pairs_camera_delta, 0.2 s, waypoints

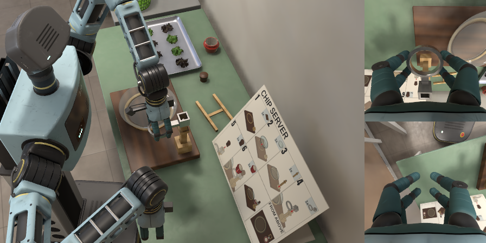R -76 267 1038, -1 58 82, -6 -82 58, 18, tips 19 -17 131, 19 17 131, -19 17 131, -19 -17 131. L -70 16 1236, 2 59 81, -30 -77 56, 55, tips 20 35 130, 19 -36 131, -19 -36 131, -19 35 131. Base. Camera 1200, 1 -58 -81

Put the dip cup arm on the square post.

R: position x=+0 y=+0 z=+0 rotation rx=+0.0 ry=+0.1 rz=-0.1 thumb thumb_x=+0 thumb_y=+0 thumb_z=+0 middle middle_x=+0 middle_y=+0 middle_z=+0 ring ring_x=+0 ring_y=+1 ring_z=+0 | L: position x=+0 y=+8 z=+12 rotation rx=+0.0 ry=+0.1 rz=-0.1 grip=-15 thumb thumb_x=-2 thumb_y=-31 thumb_z=-9 index index_x=+2 index_y=+48 index_z=-21 middle middle_x=+2 middle_y=+47 middle_z=-21 ring ring_x=+2 ring_y=-45 ring_z=-19 | base forward=+0 left=+0 turn_left=+0.0
